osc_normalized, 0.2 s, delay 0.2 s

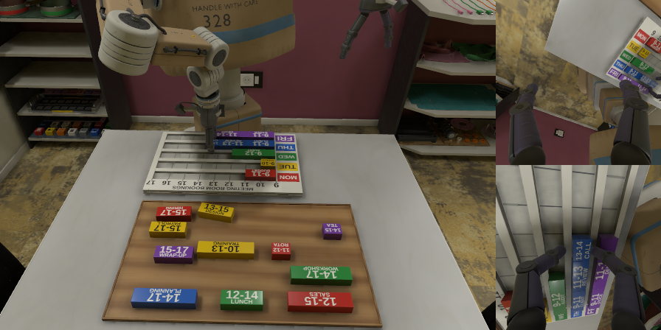R 197 -137 36, -15 9 -99, -85 49 17, 40, tips 0 -28 146, 0 29 147. L 339 242 291, 0 0 -100, 0 -100 0, 126, tips 0 75 146, 0 -74 147. Base. Camera 1013 -471 661, -68 38 -63, 48 88 0

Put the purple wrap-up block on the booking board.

[0.029, -0.021, 0.093, -0.003, -0.006, 0.000, 0.39, 0.000, 0.008, -0.001, 0.000, 0.000, 0.000, 0.000, 0.000, 0.000, 0.000, 0.000, 0.000, -1.00, 0.000, 0.000, 0.000, 0.000, 0.000, 0.000, 0.000, 0.000, 0.000]
